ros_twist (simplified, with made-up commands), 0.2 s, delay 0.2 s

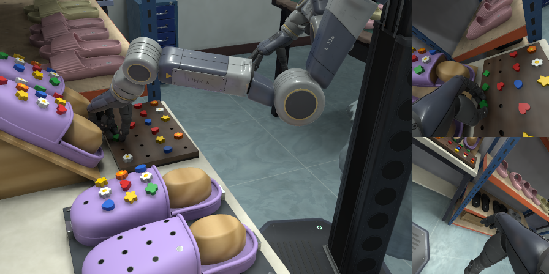R 139 -288 12, 0 0 -100, 100 0 0, 96, tips 15 -12 123, 21 106 124, 4 106 125, -13 107 122, -28 104 102. L 576 83 32, 0 0 -100, -75 66 0, 13, tips 15 -32 124, 23 -60 125, 6 -60 125, -10 -40 64, -21 -39 57. Base. Camera 456 934 523, -8 -86 -51, -100 9 1

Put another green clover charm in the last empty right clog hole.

right_twist: {linear: {x: 0.000, y: 0.000, z: 0.000}, angular: {x: 0.00, y: 0.00, z: 0.00}}
right_gripper: {position: 0.096}
right_thumb: {thumb_x: 0.000, thumb_y: 0.000, thumb_z: 0.000}
right_index: {index_x: 0.000, index_y: 0.000, index_z: 0.000}
right_middle: {middle_x: 0.000, middle_y: 0.000, middle_z: 0.000}
right_ring: {ring_x: 0.000, ring_y: 0.000, ring_z: 0.000}
right_little: {little_x: 0.000, little_y: 0.000, little_z: 0.000}
left_twist: {linear: {x: 0.001, y: 0.000, z: 0.050}, angular: {x: 0.00, y: 0.00, z: 0.00}}
left_gripper: {position: 0.000}
left_thumb: {thumb_x: 0.000, thumb_y: 0.000, thumb_z: 0.000}
left_index: {index_x: 0.000, index_y: 0.000, index_z: 0.000}
left_middle: {middle_x: 0.000, middle_y: 0.000, middle_z: 0.000}
left_ring: {ring_x: 0.000, ring_y: 0.000, ring_z: -0.007}
left_little: {little_x: -0.001, little_y: -0.001, little_z: -0.005}
cmd_vel: {linear: {x: 0.000, y: 0.000}, angular: {z: 0.00}}
